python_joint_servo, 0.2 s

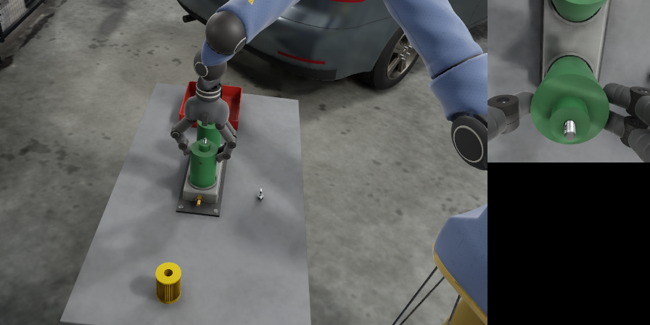R joints -15 125 -2 114 -58 22 -29, 582 -627 153, 1 -1 -100, -90 43 -1, 64, tips 0 -44 171, 15 43 172, -15 42 171. Torso joints 596. Base. Camera 926 240 928, -36 -67 -65, -91 39 10
arm.servo_j([-0.266, 2.179, -0.029, 1.988, -1.015, 0.384, -0.514])
arm.gripper.move(0.064)
arm.move_thumb(0.000, -0.044, 0.171)
arm.move_index(0.015, 0.043, 0.172)
arm.move_middle(-0.015, 0.042, 0.171)
torso.move(0.596)
base.move(0.000, 0.000, 0.000)

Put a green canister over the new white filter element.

arm.servo_j([-0.265, 2.179, -0.029, 1.989, -1.014, 0.382, -0.513])
arm.gripper.move(0.068)
arm.move_thumb(0.000, -0.046, 0.176)
arm.move_index(0.015, 0.045, 0.177)
arm.move_middle(-0.015, 0.045, 0.176)
